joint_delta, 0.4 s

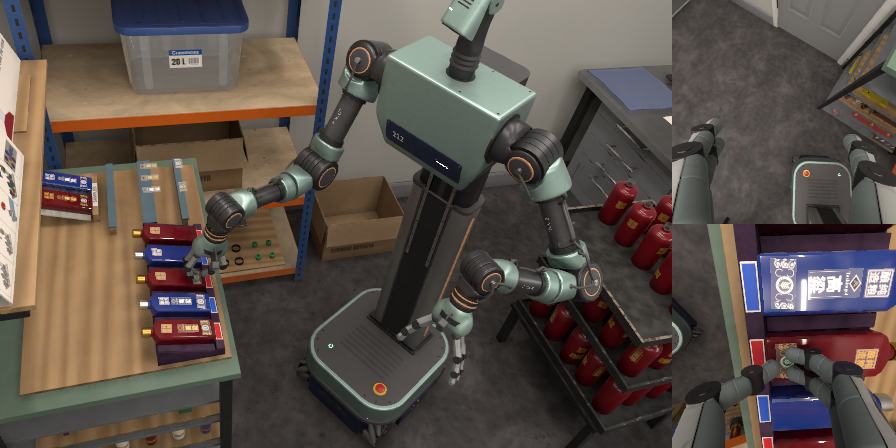R joints 21 3 81 -6 -87 29, 583 -288 74, 25 -15 -96, 83 -47 29, 5, tips 0 -13 136, 12 9 144, -12 9 144. L joints -10 41 137 32 -92 119, 420 312 212, 43 0 -90, 0 -100 0, 126, tips 0 75 145, 12 -74 147, -12 -74 147. Torso joints 785. Base. Camera 1190 547 1331, -58 -41 -71, -67 73 13

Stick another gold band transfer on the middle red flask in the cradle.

R509505495517472498512t500500500i500511505m500513505 L503495499499495497500 B500500500
